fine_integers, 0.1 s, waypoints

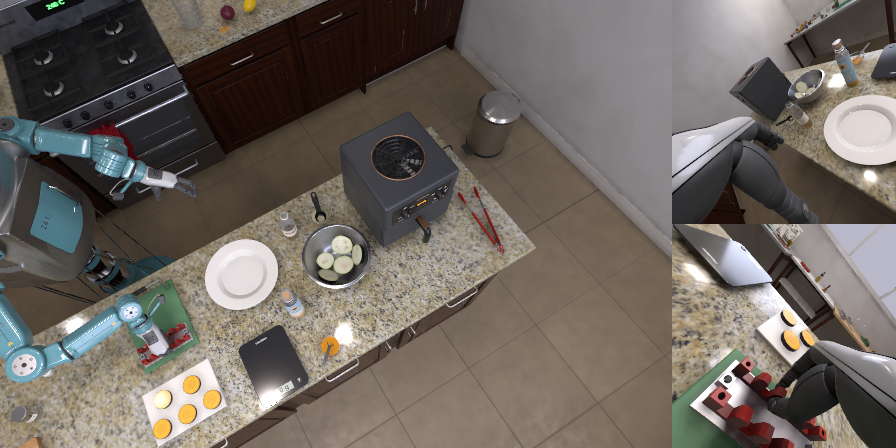R 446 -442 42, -8 -1 -100, 39 -92 -3, 4, tips 15 32 124, 16 57 126, 7 45 62. L 561 -15 299, 0 0 -100, -100 0 0, 96, tips 15 12 123, 21 -106 124, 4 -106 125. Base. Camera 1086 -737 1418, -2 43 -90, 99 -12 -8
44615,-44226,4185,-30658,-6265,1240,366,1511,3210,12409,1635,5671,12563,674,4482,6245,56123,-1463,29878,-22225,22200,-5,9600,1521,1196,12311,2118,-10566,12424,410,-10620,12530,0,0,0

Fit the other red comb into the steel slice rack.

44623,-44207,4203,-30652,-6271,1241,843,1504,2807,12409,1550,6209,12561,674,4481,6337,56149,-1534,29872,-22227,22199,-2,9600,1521,1196,12311,2118,-10566,12424,410,-10620,12530,-13,-33,1
